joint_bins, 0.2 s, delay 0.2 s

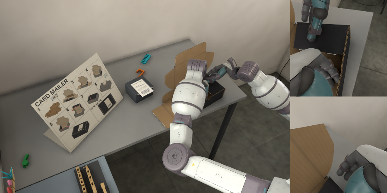R joints 74 16 -33 99 16 -84 99, 890 -25 69, 36 61 -71, 70 -68 -23, 75, tips 24 10 153, 30 106 155, 6 106 154. L joints 93 29 -51 85 71 -102 6, 754 112 38, -48 20 -85, -60 63 49, 57, tips 22 -16 153, 29 -95 154, 6 -92 152. Torso joints 361. Base. Camera 90 745 1081, 61 -27 -75, -41 -91 0

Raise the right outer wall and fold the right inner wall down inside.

128 125 125 129 115 119 138 102 129 144 126 128 118 127 128 123 127 128 128 128 128 128 128 128 127 128 128 128 128 128 128 128 128 128 128 128 128 128
